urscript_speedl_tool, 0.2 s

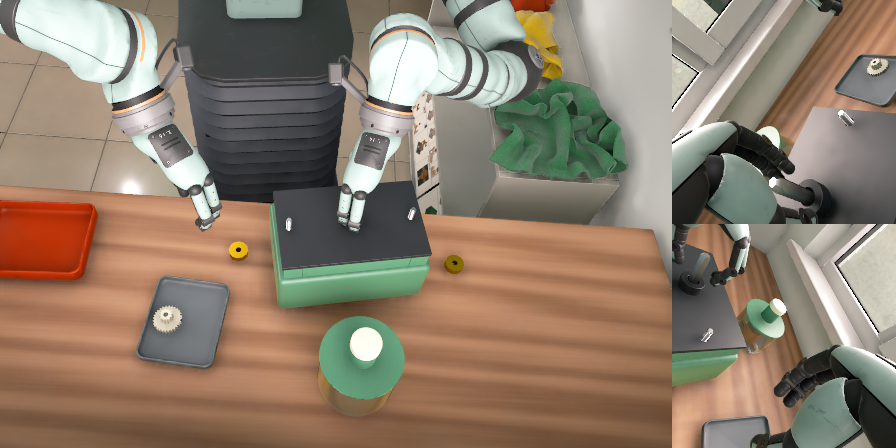R -121 597 405, 0 100 0, 64 0 -77, 36, tips 12 15 104, 18 64 105, 4 64 105. L 75 633 437, 0 100 0, 28 0 96, 34, tips 13 -16 104, 17 -62 105, 3 -62 105. Base. Camera 791, 7 84 54, 100 -8 0

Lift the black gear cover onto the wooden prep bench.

speedl(in_tool([0.000, 0.000, 0.000, 0.00, 0.00, 0.00]), a=5) # right
rq_move(142) # right
set_thumb([0.000, 0.000, 0.000]) # right
set_index([0.000, 0.000, 0.000]) # right
set_middle([0.000, 0.000, 0.000]) # right
speedl(in_tool([0.003, 0.001, 0.014, 0.00, 0.00, 0.00]), a=5) # left
rq_move(149) # left
set_thumb([0.000, 0.000, 0.000]) # left
set_index([0.000, 0.000, 0.000]) # left
set_middle([0.000, 0.000, 0.000]) # left
set_base([0.000, 0.000, 0.00])
